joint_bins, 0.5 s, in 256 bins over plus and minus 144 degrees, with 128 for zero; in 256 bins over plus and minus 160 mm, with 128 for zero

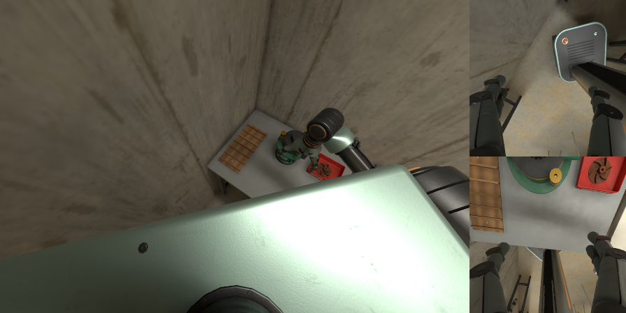R joints -15 41 135 42 -110 158, 311 -320 283, 0 -1 -100, -63 -78 1, 124, tips 0 -71 145, 12 70 147, -12 70 146. L joints -58 10 115 6 -58 80, 69 275 53, 0 0 -100, -27 -96 0, 126, tips 0 75 146, 12 -74 147, -12 -74 147. Torso joints 907. Base. Camera 109 -15 867, 42 -10 -90, -23 -97 0

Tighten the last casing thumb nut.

127 130 129 129 129 130 251 128 128 128 128 128 128 128 128 128 128 128 128 128 128 128 255 128 128 128 128 128 128 128 128 128 128 128 128 128
